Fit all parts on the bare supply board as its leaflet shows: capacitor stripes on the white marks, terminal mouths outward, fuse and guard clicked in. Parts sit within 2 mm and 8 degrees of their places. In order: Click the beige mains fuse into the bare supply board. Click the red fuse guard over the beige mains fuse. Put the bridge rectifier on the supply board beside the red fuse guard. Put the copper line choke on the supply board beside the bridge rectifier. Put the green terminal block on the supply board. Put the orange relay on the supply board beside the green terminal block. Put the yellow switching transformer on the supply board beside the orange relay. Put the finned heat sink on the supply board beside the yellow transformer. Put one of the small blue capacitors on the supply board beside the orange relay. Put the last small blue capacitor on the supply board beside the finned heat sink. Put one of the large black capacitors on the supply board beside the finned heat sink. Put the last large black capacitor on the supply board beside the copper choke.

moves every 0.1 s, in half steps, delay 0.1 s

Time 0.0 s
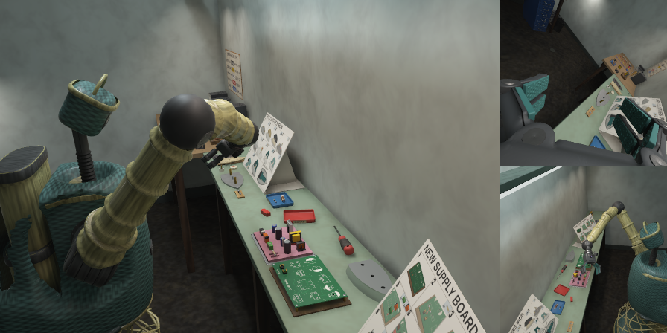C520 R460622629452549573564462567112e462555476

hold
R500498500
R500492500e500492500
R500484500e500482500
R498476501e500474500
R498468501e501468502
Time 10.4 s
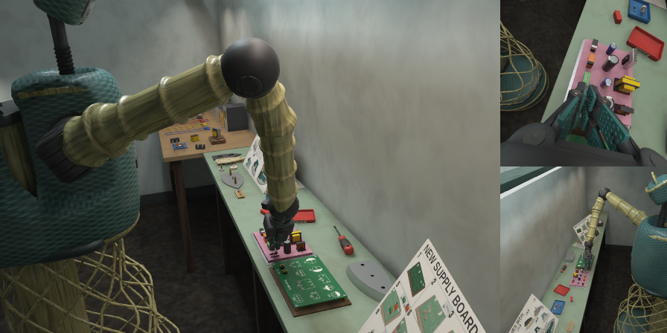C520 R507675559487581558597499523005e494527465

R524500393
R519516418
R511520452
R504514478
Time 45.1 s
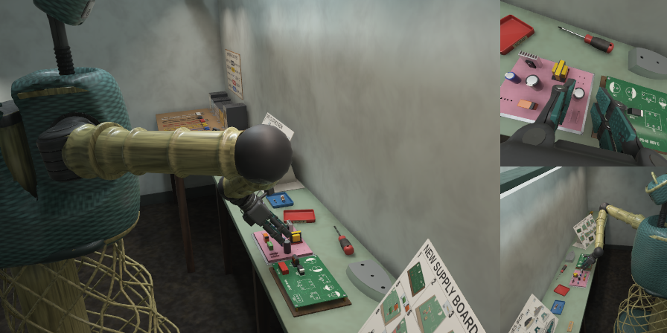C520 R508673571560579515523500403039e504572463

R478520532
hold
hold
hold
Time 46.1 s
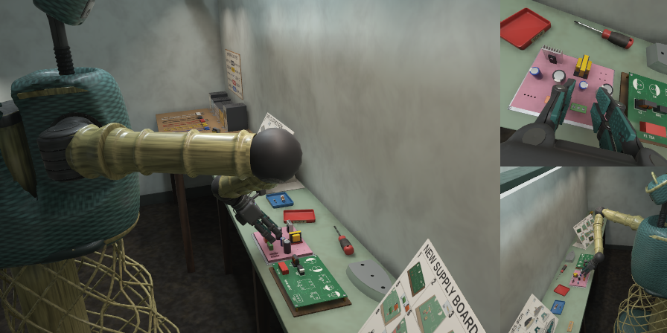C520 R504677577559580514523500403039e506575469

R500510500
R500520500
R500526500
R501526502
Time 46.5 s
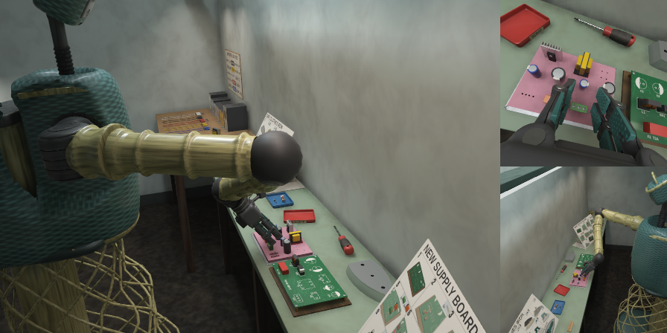C520 R504680577559580514523500403039e506577469

R498520501
R498512501
R500506500
R500504500
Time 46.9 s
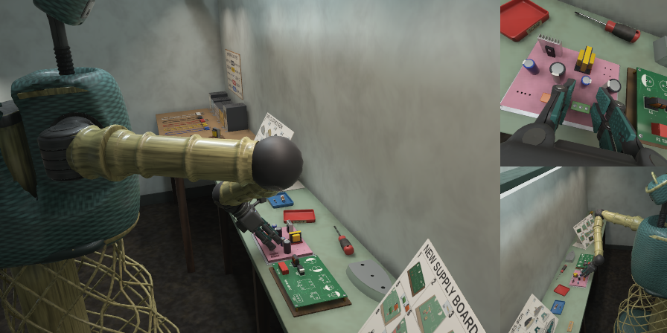C520 R504684577559580514523500403039e507580470

hold
hold
R500500500500498500481
hold
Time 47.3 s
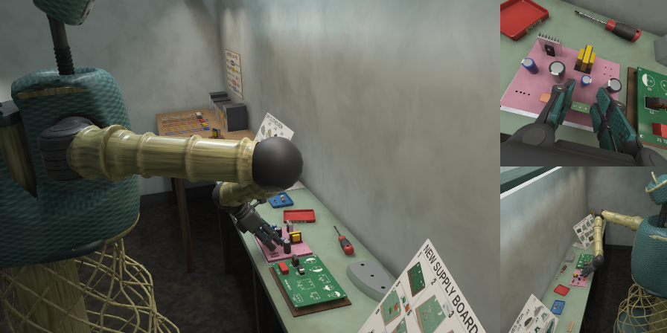C520 R504684577559580515524500403035e506580470

hold
hold
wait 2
R498484501
R500466500
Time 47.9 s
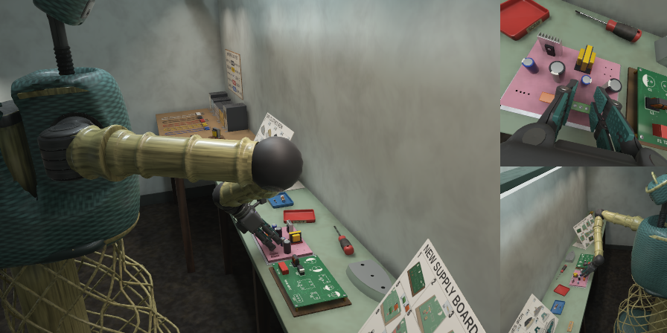C520 R504684577559580515524500403030e506579470

R502456495
R503454485
R509466461
R515484436
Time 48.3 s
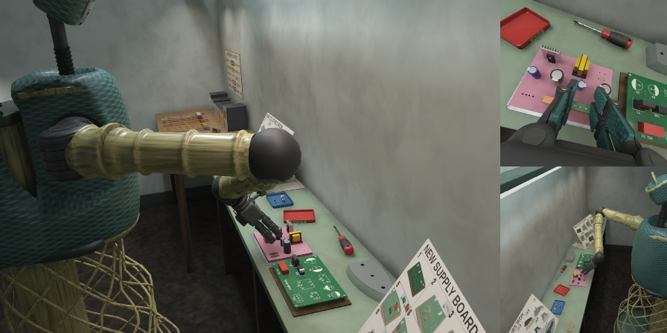C520 R505675575559580515524500403030e505573466

R521496409
R526498388
R527498378
R527500376
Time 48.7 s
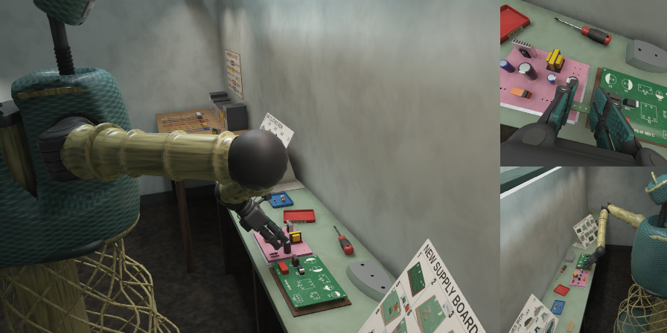C520 R510673553559579515524500403030e491568438

R529500377498502501500
R529500377
R527500378
R526500383
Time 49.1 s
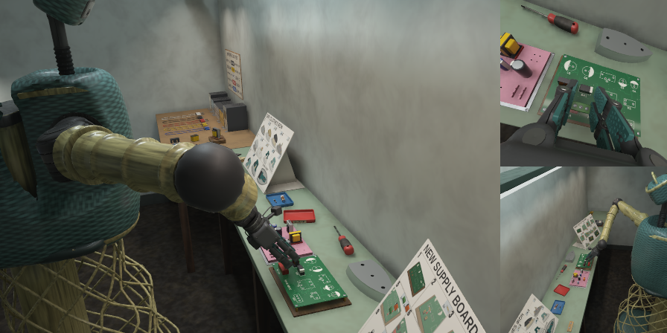C520 R516673526559580514524500403030e468566412

R521506401
R519516423
R514522452
R506522477
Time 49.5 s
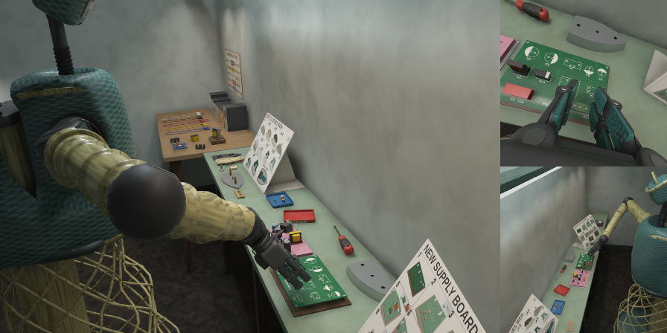C520 R521676506559580514524500403030e452568400

R503512492
hold
hold
hold
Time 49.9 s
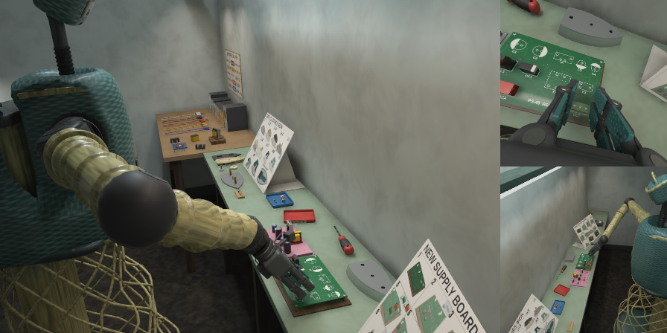C520 R521678504559580514523500403030e452569400

R498500501
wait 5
R501502502
R499506503502500499500
R499506503
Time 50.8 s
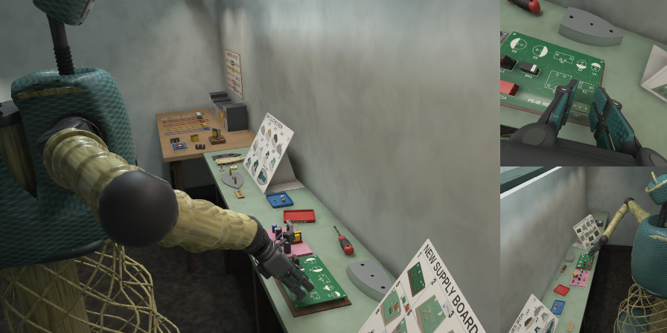C520 R521679504559580514523500403030e452569400

R498504501
R500504500
R500506500
R501506502
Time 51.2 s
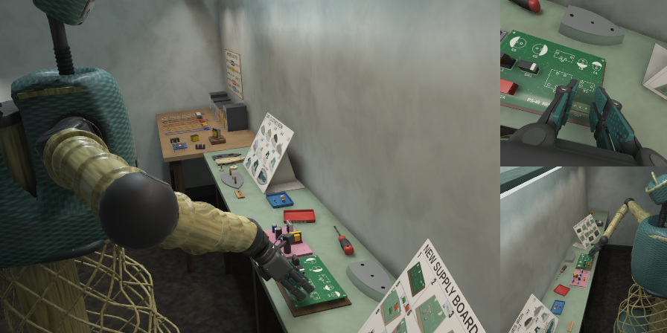C520 R521680504559579515524500403030e453570400

R501506502
R500504500
R500502500500500500500
hold
hold
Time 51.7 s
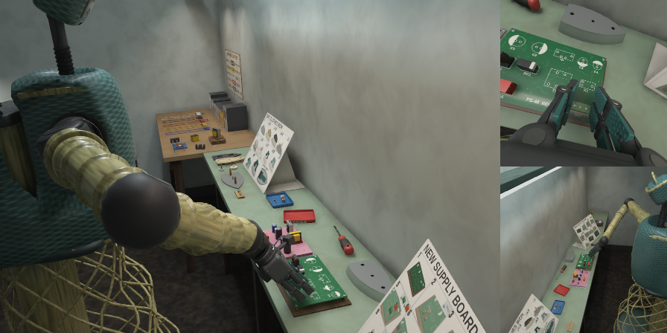C520 R521681504559580515524500403030e453570400

R500502500500500500510
R500502500500500500508
hold
hold
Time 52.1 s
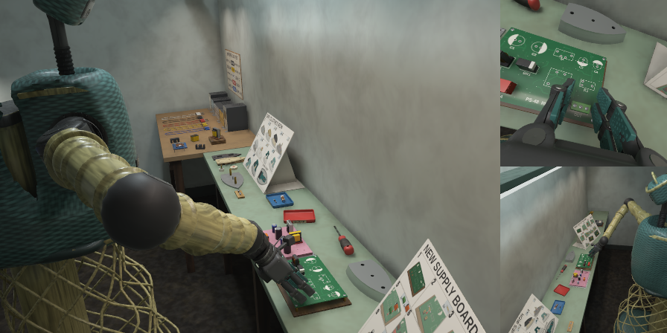C520 R521681504559580515524500403039e453570400

hold
hold
R501482502
R499466503
R495452512500494500500
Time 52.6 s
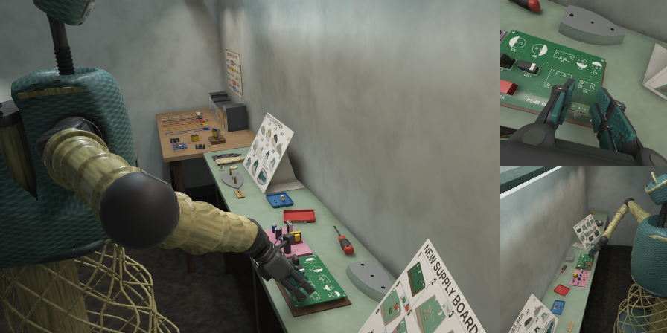C520 R521678504559579515524500403039e451569399

R493446526500488500500
R491458547500476500500
R483478572500464500485
R478492597500452500500e550476537
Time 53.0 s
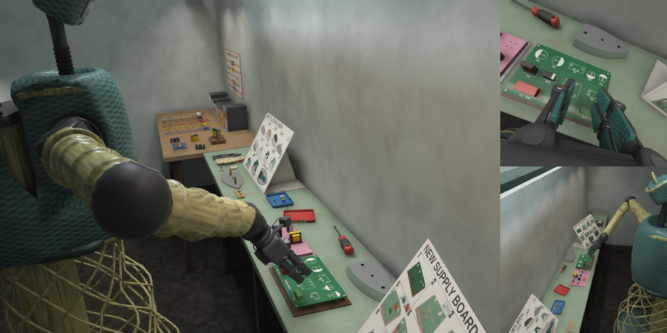C520 R519669514556579525540500409038e453564401

R473498615500442500500
R469500624500436500500
R467498625502434499500
R469498619502438499500
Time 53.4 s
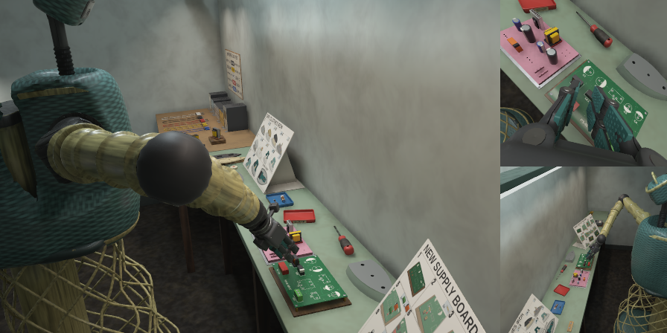C520 R512669540540579547577499436024e470555416

R472500611501442502500e582446604
R474500603501444502500e576440614
R475498596503448501500e569434626
R475498591502452499500e563430636
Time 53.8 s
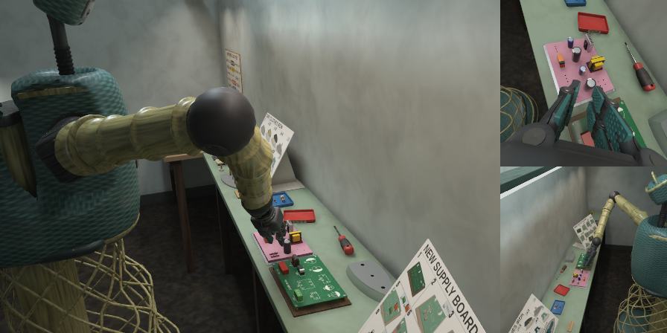C520 R507669562517579559596500472024e487542440

R476500589500454500500
R478500588501454502500
R478504585501456502500
R480518575500460500500
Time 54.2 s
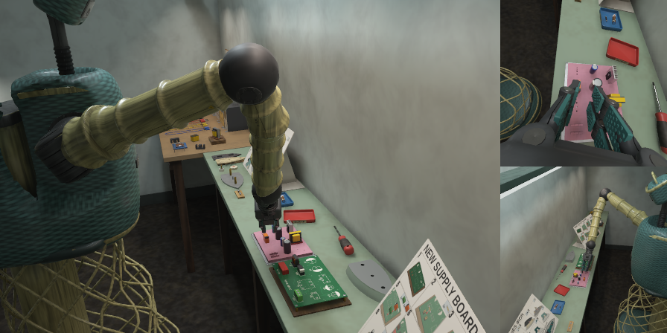C520 R502669582496579562600500506024e498529473

R485530559502468499500
R490536537502480499500
R495530516500490500500
R498514505500496500500
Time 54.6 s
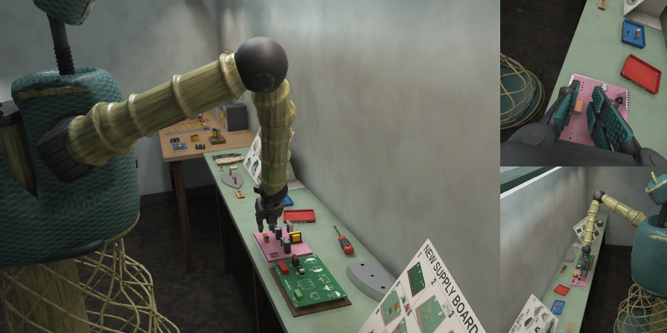C520 R499676591486578560597500523024e503531489

hold
R498500501
hold
R500502500
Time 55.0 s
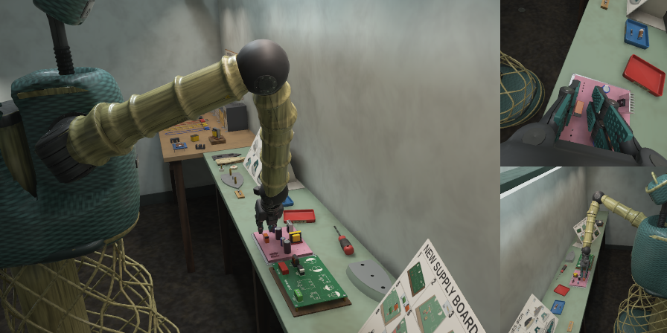C520 R499677591485578560597500524024e503532489

R500510500
R498518501
R500524500
R500526500
